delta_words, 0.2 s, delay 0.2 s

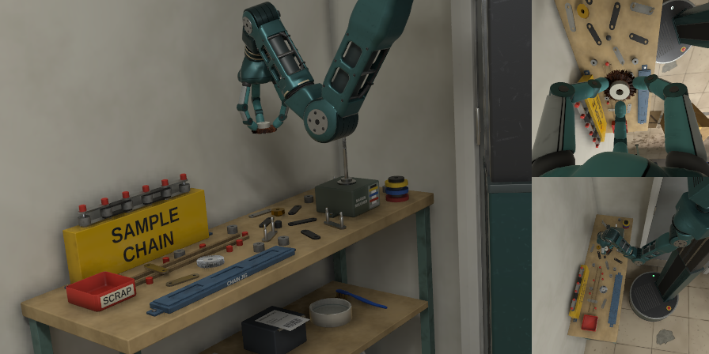R -31 297 1794, 0 100 1, 23 0 -97, 42, tips 0 -29 150, 26 15 151, -25 15 151. Base. Camera 571, -2 23 97, 100 8 0

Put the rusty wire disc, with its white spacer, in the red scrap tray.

R left 74 up 16 near 69 tipnear 1 ccw 20 close 15t500520491i471483483m527484484 B500500500
